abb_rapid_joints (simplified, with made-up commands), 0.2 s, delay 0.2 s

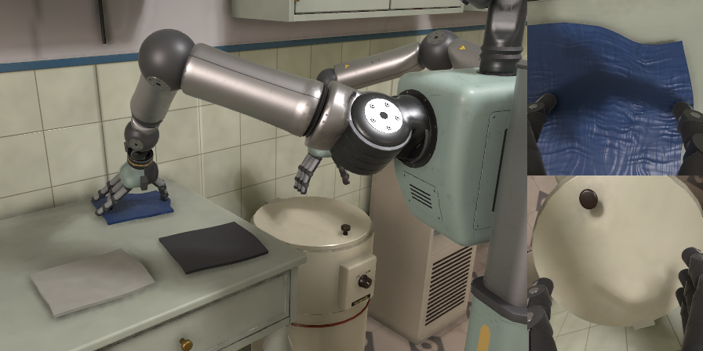R joints 107 -7 -128 60 -62 34 70, 623 20 851, 0 0 -100, 0 100 0, 126, tips 0 -75 145, 23 74 147, 0 74 147, -23 74 147. L joints -46 123 15 87 -29 9 -146, 636 549 870, 48 4 -88, 8 -100 0, 122, tips 0 71 145, 23 -99 132, 0 -69 146, -23 -99 132. Torso joints 648. Camera -634 701 1393, 87 -34 -34, -37 -93 0
T_ROB_R: MoveAbsJ [106.7,-7.3,-127.6,60.1,-62.1,33.5,70.2], v10, fine, tool0;
T_ROB_R: g_MoveTo 126.1;
T_ROB_R: Set_thumb [0.0,-75.3,145.1];
T_ROB_R: Set_index [23.0,73.6,146.7];
T_ROB_R: Set_middle [0.0,73.6,146.7];
T_ROB_R: Set_ring [-23.0,73.6,146.7];
T_ROB_L: MoveAbsJ [-45.9,122.6,14.6,87.1,-29.1,8.6,-145.9], v10, fine, tool0;
T_ROB_L: g_MoveTo 122.0;
T_ROB_L: Set_thumb [0.0,70.8,145.0];
T_ROB_L: Set_index [23.0,-99.3,132.1];
T_ROB_L: Set_middle [0.0,-69.0,146.3];
T_ROB_L: Set_ring [-23.0,-99.3,132.1];
Set_torso [647.7];

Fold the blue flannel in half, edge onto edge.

T_ROB_R: MoveAbsJ [106.7,-7.4,-127.8,59.8,-62.1,33.7,70.1], v10, fine, tool0;
T_ROB_L: MoveAbsJ [-44.9,122.1,13.9,88.4,-29.4,7.9,-146.2], v30, fine, tool0;
T_ROB_L: g_MoveTo 121.5;
T_ROB_L: Set_thumb [0.0,70.5,145.1];
T_ROB_L: Set_index [23.0,-102.8,128.7];
T_ROB_L: Set_middle [0.0,-68.8,146.4];
T_ROB_L: Set_ring [-23.0,-102.8,128.7];
